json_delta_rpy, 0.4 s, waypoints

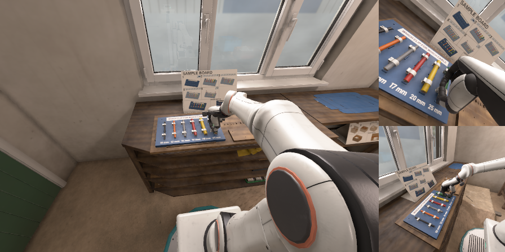R 556 -58 59, 0 0 -100, 100 1 0, 0, tips 24 57 153, 27 72 155, 9 64 89, -14 61 79, -31 60 72. Base. Head -7 42. Camera 23 146 578, 74 -9 -67, -12 -99 0

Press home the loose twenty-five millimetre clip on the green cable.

{"arm": {"position": {"x": -2.5, "y": 0.4, "z": -14.3}, "rotation": {"roll": -0.2, "pitch": -0.1, "yaw": -0.2}, "thumb": {"thumb_x": 0.8, "thumb_y": 6.1, "thumb_z": -1.8}, "index": {"index_x": 1.1, "index_y": -4.6, "index_z": -1.2}, "middle": {"middle_x": 0.0, "middle_y": -0.8, "middle_z": 1.4}, "ring": {"ring_x": 0.2, "ring_y": 0.1, "ring_z": 0.6}, "little": {"little_x": 0.4, "little_y": -0.9, "little_z": 0.4}}, "base": {"forward": 0.2, "left": 0.1, "turn_left": 0.0}, "head": {"pan": 0.0, "tilt": -0.9}}
